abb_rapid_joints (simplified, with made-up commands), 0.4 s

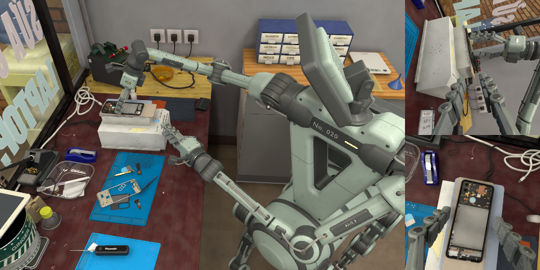R joints -33 65 64 100 -121 100 30, 363 -706 162, 27 -30 -91, -75 -66 0, 82. L joints 36 -19 -76 79 66 -16 57, 317 -491 138, -3 -100 0, 0 0 100, 27. Torso joints 253. Camera 790 231 910, -49 -55 -68, -75 66 0
T_ROB_R: MoveAbsJ [-33.2,65.2,64.1,100.1,-121.5,99.7,29.7], v10, fine, tool0;
T_ROB_R: g_MoveTo 81.8;
T_ROB_L: MoveAbsJ [36.2,-18.6,-76.2,78.6,66.1,-16.3,57.0], v10, fine, tool0;
T_ROB_L: g_MoveTo 27.5;
Set_torso [253.4];

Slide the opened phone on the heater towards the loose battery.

T_ROB_R: MoveAbsJ [-33.5,64.2,62.9,100.3,-122.1,98.0,29.5], v40, fine, tool0;
T_ROB_L: MoveAbsJ [36.2,-18.6,-76.2,78.6,66.1,-16.2,57.0], v10, fine, tool0;
